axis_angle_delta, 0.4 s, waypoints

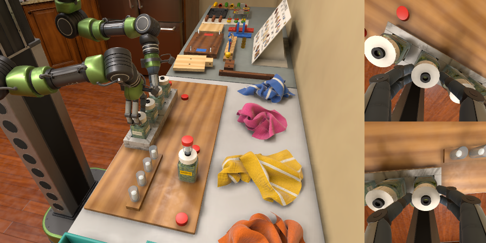R 407 -53 125, 0 -1 -100, 1 -100 1, 46, tips 0 -33 145, 12 30 146, -12 32 147. L 403 127 125, 0 1 -100, 41 -91 -1, 46, tips 0 34 145, 12 -30 146, -12 -31 146. Base. Camera 740 -679 650, -21 75 -63, 97 25 -3

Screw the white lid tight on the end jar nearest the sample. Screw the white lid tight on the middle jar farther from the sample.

right position: -0.1 0.0 -0.1; rotation: 0.01 -0.01 -1.00 50.1; gripper: 3.1; thumb: 0.0 1.0 -0.2; index: 0.0 -0.9 -0.2; middle: 0.0 -1.0 -0.2
left position: 0.0 0.0 0.0; rotation: -0.01 0.00 -1.00 49.7; gripper: 3.1; thumb: 0.0 -1.0 -0.2; index: 0.0 0.8 -0.1; middle: 0.0 0.8 -0.1
base: 0.0 0.0 0.0
